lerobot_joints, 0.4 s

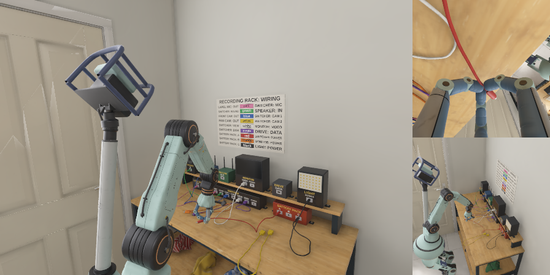R joints -18 18 113 6 44 -165, 372 163 42, -11 10 -99, -99 1 11, 2, tips 0 -4 131, 11 7 132, -8 4 130. Torso joints 233. Base. Camera -325 -543 628, 72 68 -15, 68 -73 -5
{"j1.pos": -18.5, "j2.pos": 17.9, "j3.pos": 113.0, "j4.pos": 6.1, "j5.pos": 44.3, "j6.pos": -165.0, "grip.pos": 1, "thumb_x.pos": 0.0, "thumb_y.pos": -4.4, "thumb_z.pos": 131.5, "index_x.pos": 10.8, "index_y.pos": 7.3, "index_z.pos": 131.7, "middle_x.pos": -8.2, "middle_y.pos": 4.0, "middle_z.pos": 130.3, "t1.pos": 232.5, "forward.pos": 0.0, "left.pos": 0.0, "turn_left.pos": 0.0}

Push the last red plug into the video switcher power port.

{"j1.pos": -22.2, "j2.pos": 7.3, "j3.pos": 109.1, "j4.pos": 6.5, "j5.pos": 55.9, "j6.pos": -138.4, "grip.pos": 0, "thumb_x.pos": 0.0, "thumb_y.pos": 5.8, "thumb_z.pos": 123.9, "index_x.pos": -3.0, "index_y.pos": -1.3, "index_z.pos": 121.1, "middle_x.pos": 3.9, "middle_y.pos": -2.5, "middle_z.pos": 121.3, "t1.pos": 232.6, "forward.pos": 0.1, "left.pos": 0.0, "turn_left.pos": 0.0}
